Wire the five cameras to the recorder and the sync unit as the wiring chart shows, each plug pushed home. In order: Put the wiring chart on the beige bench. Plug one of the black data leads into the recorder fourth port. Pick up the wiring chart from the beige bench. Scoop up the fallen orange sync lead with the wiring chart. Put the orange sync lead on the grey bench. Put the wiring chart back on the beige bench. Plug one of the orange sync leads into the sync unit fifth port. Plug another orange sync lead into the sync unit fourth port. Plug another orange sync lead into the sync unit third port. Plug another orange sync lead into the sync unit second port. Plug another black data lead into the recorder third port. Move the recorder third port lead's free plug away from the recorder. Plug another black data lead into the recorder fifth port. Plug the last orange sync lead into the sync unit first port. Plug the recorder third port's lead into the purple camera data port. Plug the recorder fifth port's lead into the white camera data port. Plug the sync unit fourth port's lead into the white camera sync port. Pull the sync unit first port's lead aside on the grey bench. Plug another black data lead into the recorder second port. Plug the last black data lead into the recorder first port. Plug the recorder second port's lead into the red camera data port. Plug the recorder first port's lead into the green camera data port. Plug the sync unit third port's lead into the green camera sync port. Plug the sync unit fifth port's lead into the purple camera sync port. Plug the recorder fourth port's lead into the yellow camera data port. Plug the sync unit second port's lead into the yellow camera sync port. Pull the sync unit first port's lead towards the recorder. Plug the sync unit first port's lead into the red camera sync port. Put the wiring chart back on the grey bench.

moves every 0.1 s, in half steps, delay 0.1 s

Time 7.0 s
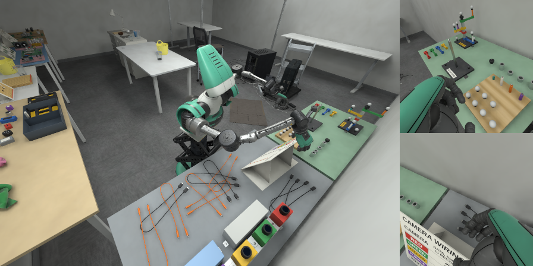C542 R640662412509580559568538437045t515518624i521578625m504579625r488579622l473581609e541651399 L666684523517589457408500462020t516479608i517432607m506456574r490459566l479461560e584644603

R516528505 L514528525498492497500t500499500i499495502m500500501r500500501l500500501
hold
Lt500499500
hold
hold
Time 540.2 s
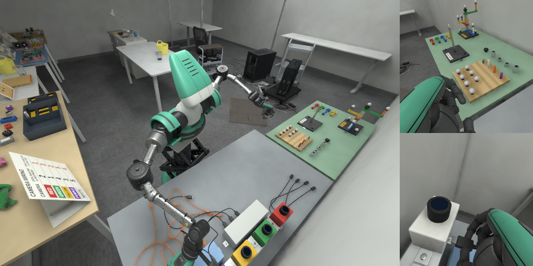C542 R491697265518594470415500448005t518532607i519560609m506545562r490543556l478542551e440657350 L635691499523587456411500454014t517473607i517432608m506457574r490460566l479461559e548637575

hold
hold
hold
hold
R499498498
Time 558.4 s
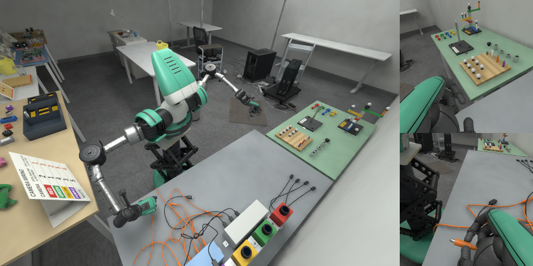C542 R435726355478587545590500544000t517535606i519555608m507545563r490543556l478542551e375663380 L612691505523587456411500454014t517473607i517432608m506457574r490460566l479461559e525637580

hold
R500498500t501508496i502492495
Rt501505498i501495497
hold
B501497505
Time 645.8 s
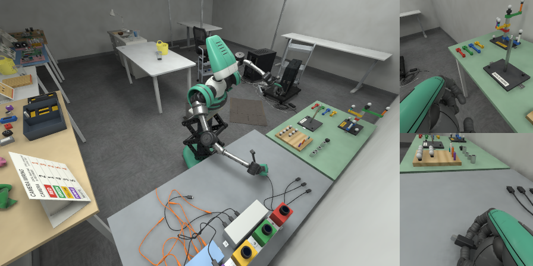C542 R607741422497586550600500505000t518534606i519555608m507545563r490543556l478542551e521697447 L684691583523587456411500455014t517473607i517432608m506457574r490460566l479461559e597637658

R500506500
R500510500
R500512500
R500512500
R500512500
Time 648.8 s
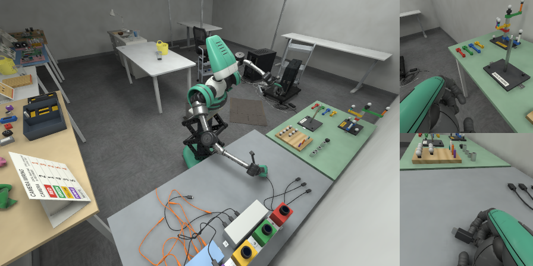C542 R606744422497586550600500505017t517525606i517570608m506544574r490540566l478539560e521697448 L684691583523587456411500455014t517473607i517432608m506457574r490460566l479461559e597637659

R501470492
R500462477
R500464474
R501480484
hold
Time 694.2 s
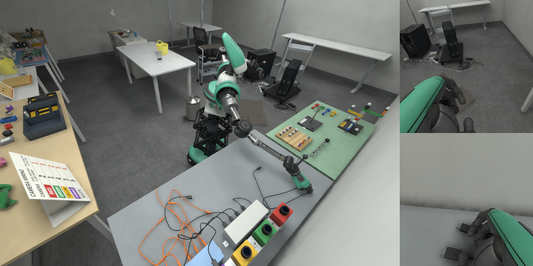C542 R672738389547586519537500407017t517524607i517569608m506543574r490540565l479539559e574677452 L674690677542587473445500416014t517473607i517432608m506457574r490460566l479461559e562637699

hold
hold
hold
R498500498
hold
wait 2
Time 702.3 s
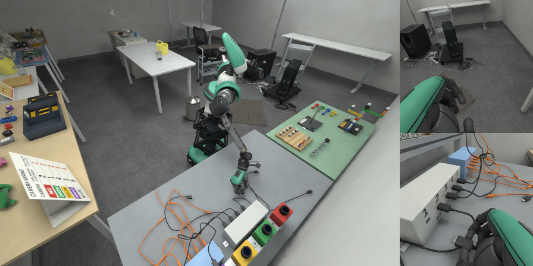C542 R568734371529586458417501444006t518532607i518560608m507545563r490543556l478542551e532637453 L674691677542587473445500416014t517473607i517432608m506457574r490460566l479461559e562636699

R490506471
hold
hold
hold
hold
R514496484500496500500t500504498i501493496
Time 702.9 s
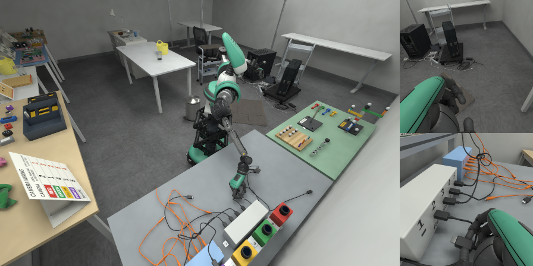C542 R566735367526586457415500448006t518532607i518560608m507545563r490543556l478542551e534640451 L674691677542587473445500416014t517473607i517432608m506457574r490460566l479461559e562636699

R526494468500494500500t500505497i502492495
R533492461500492500500
R529494466500494500500
R522494473
R515498480500498500500
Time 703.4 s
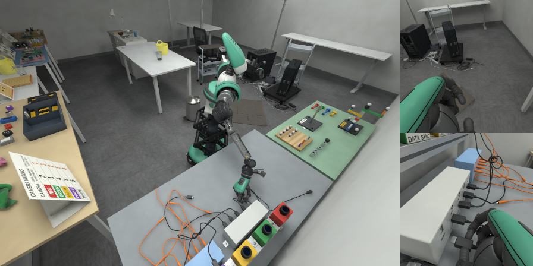C542 R572734359528587459417500444006t518532606i519560608m507545563r490543556l478542551e537644450 L674691677542587473445500416014t517473607i517432608m506457574r490460566l479461559e562636699

hold
hold
R500498500498500500500
hold
hold
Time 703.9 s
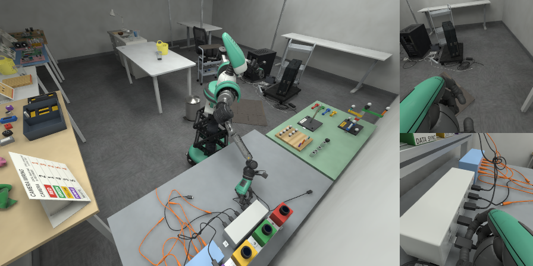C542 R573734357529586458418500443006t518532606i519560608m507545563r490543556l478542551e538646449 L674691677542587473445500416014t517473607i517432608m506457574r490460566l479461559e562636699

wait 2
R498498498
R499498496
R501498496
R503500495
R503500493t500507497i501490495
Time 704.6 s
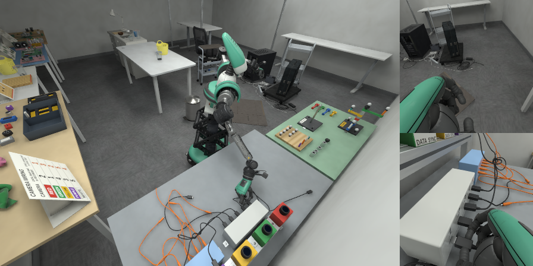C542 R573734357529586458418500443006t518532606i519560608m507545563r490543556l478542551e538647449 L674691677542587473445500416014t517473607i517432608m506457574r490460566l479461559e562636699

R503502493t500506497i501491495
R505502493t500508496i501490494
Rt501510495i502488493
Rt501511494i503487492
Rt501513493i503486491
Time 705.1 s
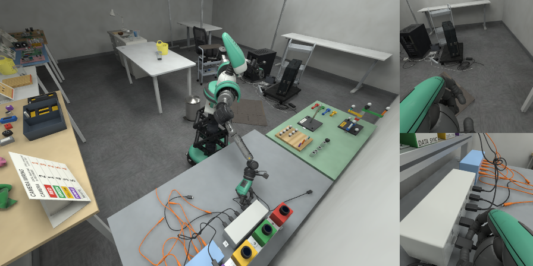C542 R574733356528586458417499443006t518532607i518560608m507545563r490543556l478542551e539647449 L674691677542587473445500416014t517473607i517432608m506457574r490460566l479461559e562636699

Rt501514492i503484490
hold
Rt503519490i502480487
Rt504520489i504479486
R501504496t503520488i505479485
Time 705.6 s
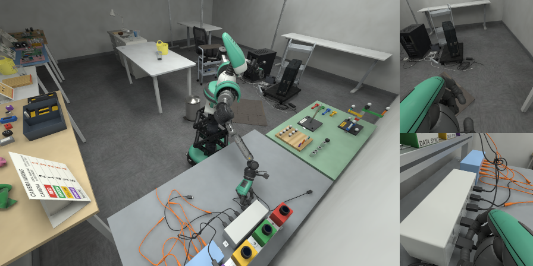C542 R574733356528586458418499443006t517532607i518560608m507545563r490543556l478542551e539647449 L674691677542587473445500416014t517473607i517432608m506457574r490460566l479461559e562636699

R505504493
R507502491
R508502489
R510502486
R512502486
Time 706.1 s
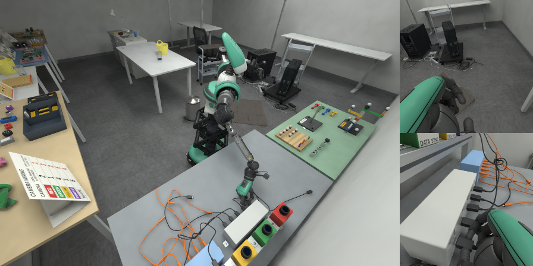C542 R574733356528586458417499444006t517532607i518560608m507545563r490543556l478542551e540648448 L674691677542587473445500416014t517473607i517432608m506457574r490460566l479461559e562636699

R514504486
R514504486
R514504486
R512504486
hold
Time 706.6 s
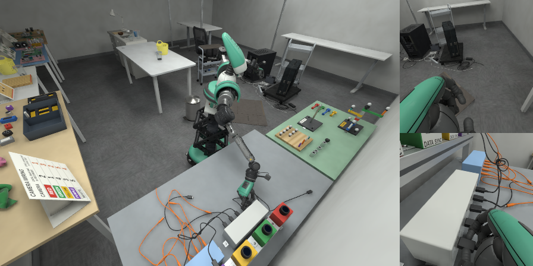C542 R576733354528586458417499444006t515532606i518561608m507545563r490543556l478542551e541650448 L674691677542587473445500416014t517473607i517432608m506457574r490460566l479461559e562636699

R511504490
hold
hold
R511504492499498504500t503511495i502488494
R509504495493498509500t501500500i500499500
R508504497492498513500t500499500i500501500
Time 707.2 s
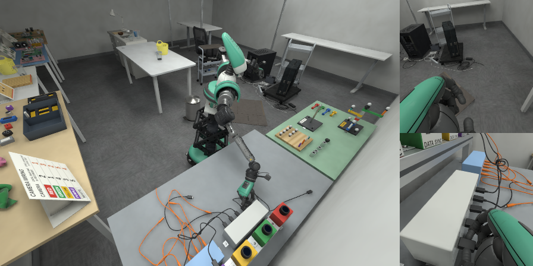C542 R576733354527586457417498444006t515532606i518561609m507545563r490543556l478542551e541650448 L674691677542587473445500416014t517473607i517432608m506457574r490460566l479461559e562636699

R504504501492498513500t500498500i500502500
R501500506493500509500t500497501
R497492508t500496500i500502499
R493480511t501495500i500505499m500499504r500500503l501498502
R490464514i499505498m500498507r500499504l500499503
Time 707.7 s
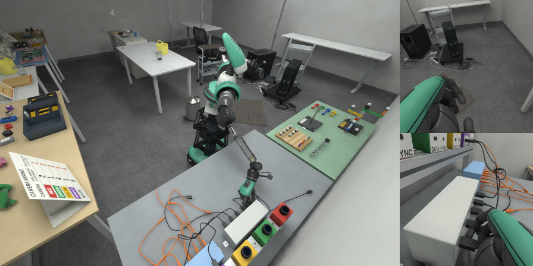C542 R576733354520585452418488444010t515529607i518565609m507545563r490543556l478542551e542651448 L674691677542587473445500416014t517473607i517432608m506457574r490460566l479461559e562637699

R485448520t502499500i500503499m500498507r500498507l501498506
R478434527502500500500m500499507l500499504
R469422537503500495500i500499500r500500504
R462412546507500493500m500501503r500500502l500500502
R455410553509500491500m500501502r500500502
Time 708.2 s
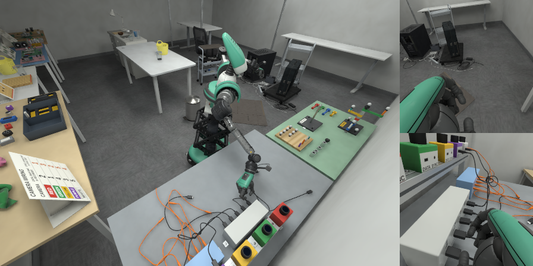C542 R571720360521585453418489444014t517527606i517568607m507543572r490541563l478540557e534639452 L674691677542587473445500416014t517473607i517432608m506457574r490460566l479461559e562636699

R452416557508500489500
R452436559508500489500r500500502l500500501
R455458555509500491500
R473480534
R488494514l501499501
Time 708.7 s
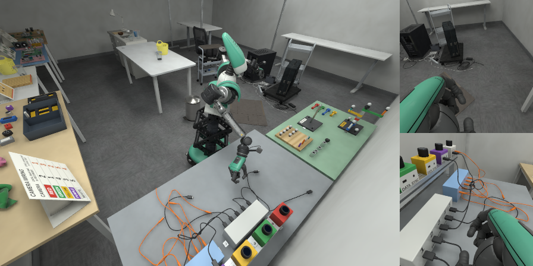C542 R560702374528586458418499443014t517527606i517568607m507544574r490541566l478540559e519622466 L674691677542587473445500416014t517473607i517432608m506457574r490460566l479461559e562636699

hold
hold
hold
R500498500500500498500 B500498498
B500493490
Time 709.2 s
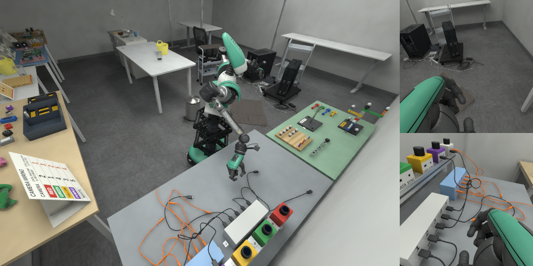C542 R559701376529586459418500443014t517527606i517568607m507544574r490541566l479539560e517621468 L674691677542587473445500416014t517473607i517432608m506457574r490460566l479461559e562637699

B501484479
B501475467
B501466457
B501459446
B501452437
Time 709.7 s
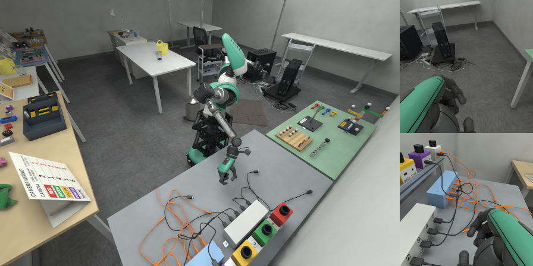C542 R541701367526586456413501450014t517527606i517568607m507544574r490541566l479539560e507621462 L682691657539587469438500421014t517473607i517432608m506457574r490460566l479461559e571636689

R498502499 B500447430
B500442425
B500439420
B499437417
B499437416
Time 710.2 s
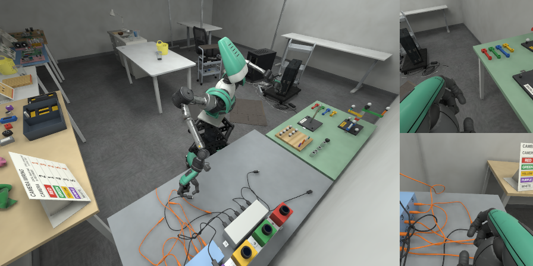C542 R486701348514586451404501473014t517527606i517568607m507544574r490541566l479539560e476621449 L692691596531587461421500438014t517473607i517432608m506457574r490460566l479461559e592636654

B500438418
B500440421
B500443425
B500447431
B501453439
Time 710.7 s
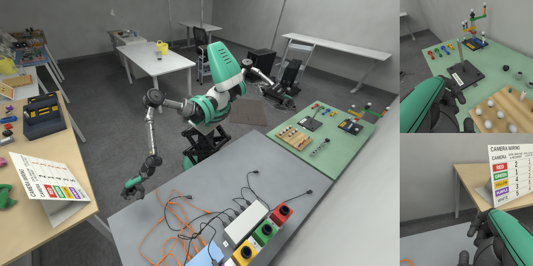C542 R419701345501586449400501500014t517527606i517568607m507544574r490541566l479539560e437621444 L685691526519587454407500462014t517473607i517432608m506457574r490460566l479461559e605637609

B501461449
B501469458
B501477469
B501486481
hold
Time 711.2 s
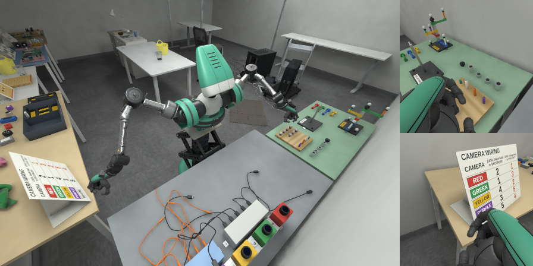C542 R378702352492586450402501517014t517527606i517568607m507544574r490541566l479539560e413621447 L671690485511587452402500479014t517473607i517432608m506457574r490460566l479461559e607637580

hold
hold
hold
hold
hold
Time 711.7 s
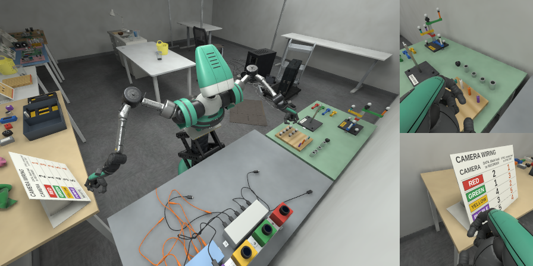C542 R376701353491586450402501519014t517527606i517568607m507544574r490541566l479539560e411621447 L671691482510587451402500480014t517473607i517432608m506457574r490460566l479461559e607636578

R502502497500498500500
R514506491500492500500
R531516478501482498500
R552530464502470497500
R575540449504460495500e490526480
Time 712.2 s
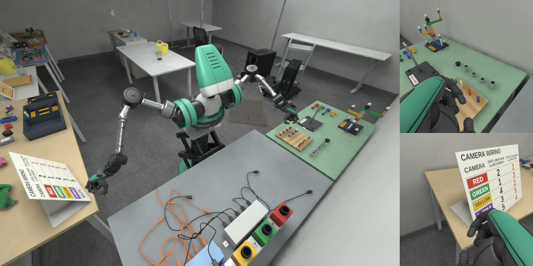C542 R378703351494586450401501513014t517527606i517568607m507544574r490541566l479539560e411622446 L671691482510587451402500480014t517473607i517432608m506457574r490460566l479461559e607636578

R604550438502446494500e486536475
R633554432500434493500e488542469
R666556431499422494500e490546463
R700554435494410495500e493552455
R735546442489398494500e495558449
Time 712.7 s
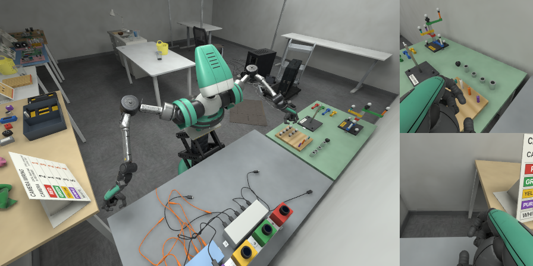C542 R407715336522587456406506465014t517527606i517568607m507544574r490541566l479539560e409630439 L670691482510587451402500480014t517473607i517432608m506457574r490460566l479461559e607637578

R766534464482388494500e502562444
R794516489475378494500e508566439
R813498525465370494500e517570433
R818476562454364495500e529570427
R802466597440362497500
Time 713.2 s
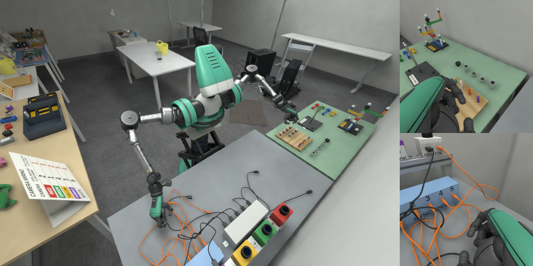C542 R475722331557580482477495403014t517527606i517568607m507544574r490541566l479539560e410646424 L670690482510587451402500480014t517473607i517432608m506457574r490460566l479461559e607636578

R769464620426364502500
R733468633414370506500
R697478637404376506500e573552422
R671484642395380504500
R650488646388380499500
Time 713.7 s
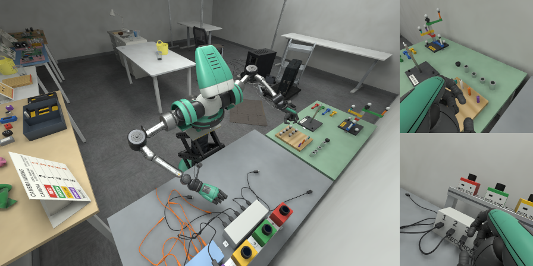C542 R539716360560580500572446457014t517527606i517568607m507544574r490541566l479539560e423662406 L670691482510587451402500480014t517473607i517432608m506457574r490460566l479461559e607637578

R628506657386380495500
R608510653383378490500
R587518644382378485500
R569526631382378482500e613494455
R553532617384378481500e617484463
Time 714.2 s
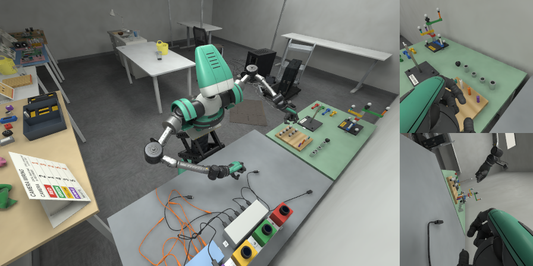C542 R570716397571570489545467583014t517527606i517568607m507544574r490541566l479539560e447668390 L671691482510587451402500480014t517473607i517432608m506457574r490460566l479461559e607636578

R543534597386378483500
R534536575390380483500
R528534553394384489500
R523528532396388492500
R525520513401392496500e603460509
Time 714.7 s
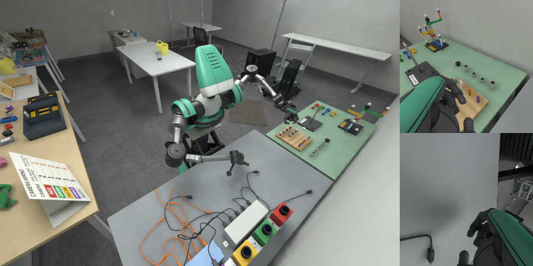C542 R581724420582556511453556568014t517527606i517568607m507544574r490541566l479539560e476663384 L671691482510587451402500480014t517473607i517432608m506457574r490460566l479461559e607637578

R528510499404400498500e597462517
R533498489409410502500e591462522
R536488485412418504500e583458526
R538478483417428508500e573460529
R536472482421438509500e566464532
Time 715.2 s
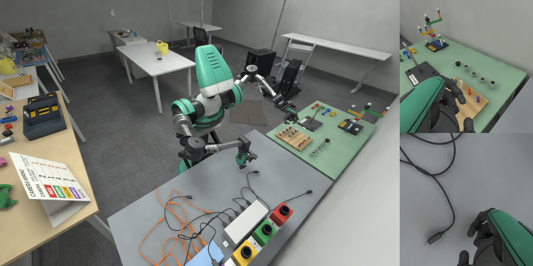C542 R588727421565572525441569458014t517527606i517568607m507544574r490541566l479539560e499653388 L671691482510587451402500480014t517473607i517432608m506457574r490460566l479461559e607637578

R533466482428446509500e559470531
R529466484436456510500e549474529
R525464486444466508500e541474528
R521466488452474507500e534478525
R515472494461480506500e526486519
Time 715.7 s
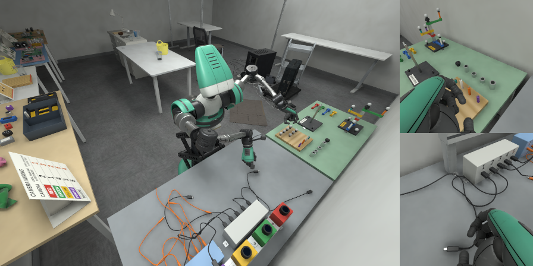C542 R596719416552586503469522408014t517527606i517568607m507544574r490541566l479539560e512645396 L671691482510587451402500480014t517473607i517432608m506457574r490460566l479461559e607637578

R511480496472486504500
R507486498483492502500
R504494498492496501500
hold
hold
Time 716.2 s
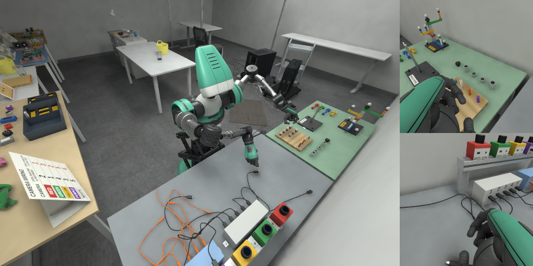C542 R598715414549587490480500402014t517527606i517568607m507544574r490541566l479539560e517642399 L671691482510587451402500480014t517473607i517432608m506457574r490460566l479461559e607637578

hold
R499530502t500501500i500499500
R497562500t501503499i501497499m500500499r500500499l500500499
R497586500501500498500t500501500i500499500m499500500l500501500
R500586500
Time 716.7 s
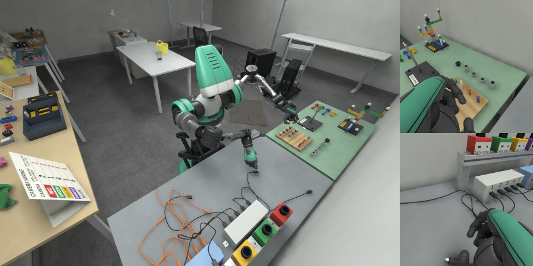C542 R598723414549587490480500402012t517528606i518566607m507544574r490541566l479539559e518645399 L670691482510587451402500480014t517473607i517432608m506457574r490460566l479461559e607637578

R500576500m500500501l500500501
R499558502t500499500
R497532500r500500501
hold
hold
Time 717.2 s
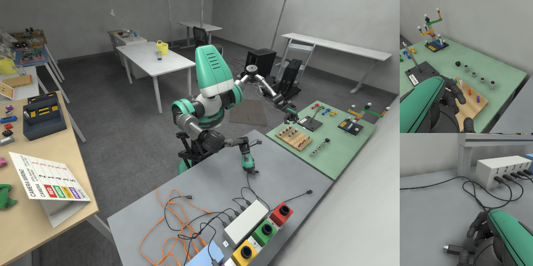C542 R598737414549586490479500402013t517528606i517567607m506544575r490541566l479539560e522655401 L671691482510587451402500480014t517473607i517432608m506457574r490460566l479461559e607637578

hold
R503502500
R506504499
R507508500
R508508499
R507508498
R508508496
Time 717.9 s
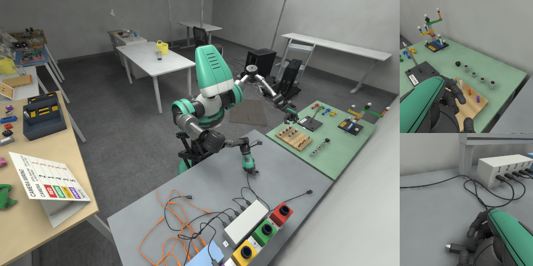C542 R600739414549586490479501402013t517528606i517567607m506544575r490541566l479539560e522656401 L671691482510587451402500480014t517473607i517432608m506457574r490460566l479461559e607637578

R508508499
R508508499
R506510499
R503510500
R503510500
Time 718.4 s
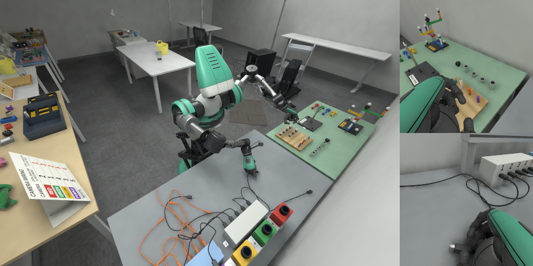C542 R601741413549587490479500402013t517528606i517567607m506544575r490541566l479539560e524658402 L671691482510587451402500480014t517473607i517432608m506457574r490460566l479461559e607637578

R503510500
R501512498
R500512500499500502500
R500512500
R500512500
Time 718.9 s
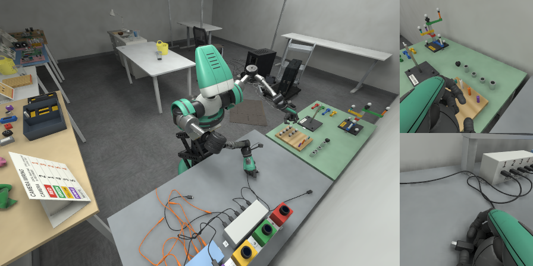C542 R602744413549587490479500402013t517528606i517567607m506544575r490541566l479539560e524659403 L671691482510587451402500480014t517473607i517432608m506457574r490460566l479461559e607637578

R500512500
R498498499
hold
Rt499499501i500500501
R500500500
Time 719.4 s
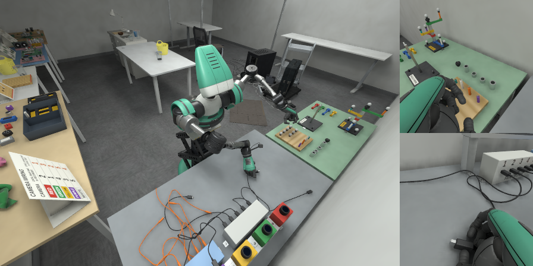C542 R602745413549587490479500402013t517528606i517567607m506544575r490541566l479539560e525660403 L670691482510587451402500480014t517473607i517432608m506457574r490460566l479461559e607637578

hold
hold
Rt500505500i500495500
R500502500
R500504500i500495500
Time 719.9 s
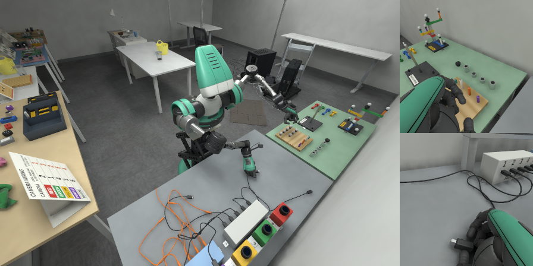C542 R602745413549587490479500402012t517528606i517566608m506544575r490541566l479539560e525660403 L671691482510587451402500480014t517473607i517432608m506457574r490460566l479461559e607637578

Ri501495500
Rt500499500i501495500
Rt500496500i501495500
Ri500495500
Ri500495500
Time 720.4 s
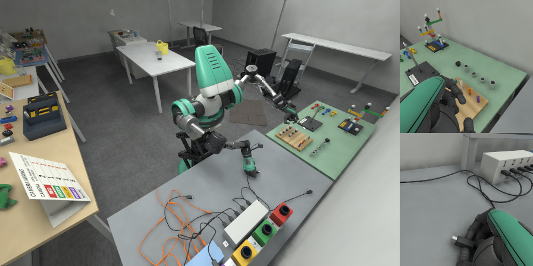C542 R602745413549587490479500402005t518531606i519558608m506544574r490541566l479539560e525660403 L670691482510587451402500480014t517473607i517432608m506457574r490460566l479461559e607637578

Ri500495500
Ri500495500
Ri500495499
Rt499501500i500499499
Rt500505499i501497498m500500498r500500498l500500498
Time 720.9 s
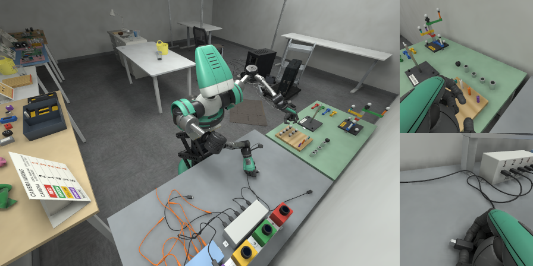C542 R602745413549587489479500402005t518528606i519552608m506544575r490541566l479539560e525660403 L670691482510587451402500480014t517473607i517432608m506457574r490460566l479461559e607637578

Rt500508498i501495497m500500497r500500497l501500497
Ri501493496
R498504499t499506497m500500497r500500497l501501497
R498504499m500500497r500500497
Rm500500497l500500498
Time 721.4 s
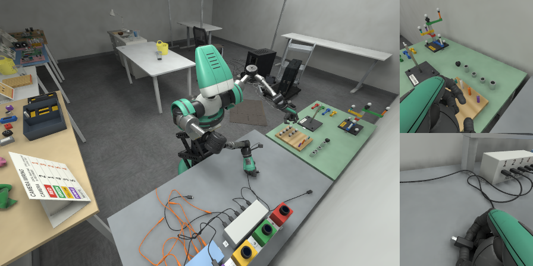C542 R602745413549587490479500402001t519532607i519553608m507544571r490541563l479539557e525660403 L670691482510587451402500480014t517473607i517432608m506457574r490460566l479461559e607637578

Rm500500497r500500497l500500498
hold
Rm500500497r500500497l500501498
hold
Rm500500497r500501498l500501498
R500500500t500505496i502491495m500500497l500501498
R498498499t500507495i502489493r500501498
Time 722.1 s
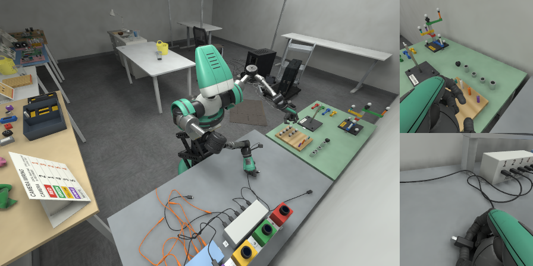C542 R602745413549587489479500402001t519533607i519553608m507544565r490541558l479541553e525660404 L670691482510587451402500480014t517473607i517432608m506457574r490460566l479461559e607637578

R498494499m500501498r499501499l500501499
R500488497t499503497i500491495r499501499
R500480500t499501498i500493496r499501499
R500464500503502500500r500501499
R498448499507504498500
